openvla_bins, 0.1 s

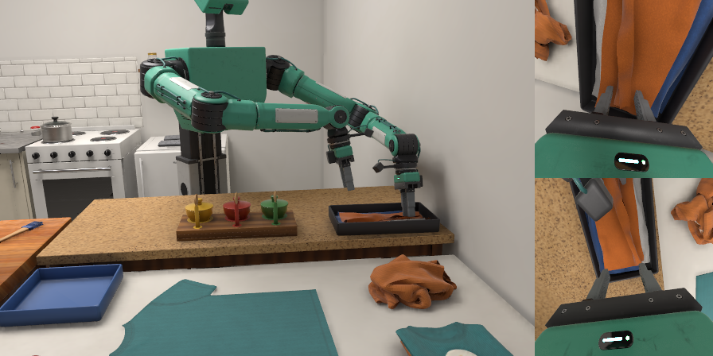R 246 21 1411, 22 97 13, 2 13 -99, 55. L 434 106 1424, 5 100 -5, -1 5 100, 40. Base. Camera 503, -3 -97 -25

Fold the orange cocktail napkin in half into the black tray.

128 128 128 128 128 128 127 128 129 128 128 128 128 93 128 128 128
